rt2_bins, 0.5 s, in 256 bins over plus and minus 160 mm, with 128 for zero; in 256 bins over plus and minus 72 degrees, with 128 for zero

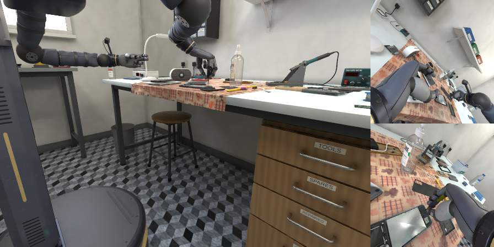R 595 -130 815, 19 -5 -98, 69 -70 18, 4, tips 15 37 124, 23 56 125, 7 56 125, -10 42 56, -22 41 51. L 469 230 905, 29 -96 0, -96 -29 0, 35, tips 15 -22 124, 24 -72 125, 6 -72 125, -10 -40 66, -22 -39 59. Base. Camera -69 -724 856, 63 72 -29, 75 -66 0

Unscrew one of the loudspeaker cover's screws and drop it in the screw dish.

0 128 129 137 128 128 128 255 128 128 128 128 128 128 128 128 128 128 128 128 128 128 128 128 128 128 128 128 128 163 128 128 128 128 128 128 128 128 128 128 128 128 128 128 128 128 128 128
